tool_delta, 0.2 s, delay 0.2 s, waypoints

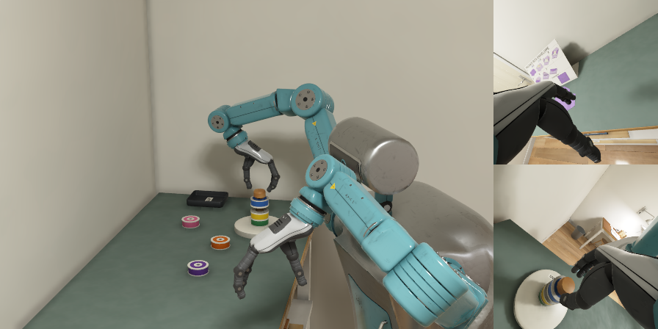R 31 636 1883, 0 100 0, 96 0 -29, 47, tips 15 16 125, 21 78 126, 4 78 125. L 39 568 1124, 0 100 0, 96 0 28, 96, tips 15 12 123, 21 -106 124, 4 -106 125. Base. Camera 773, 0 29 96, 100 1 0

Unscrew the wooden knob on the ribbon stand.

R500500519500500500486t500506500i500491500m500492500 L500500500 B500500500
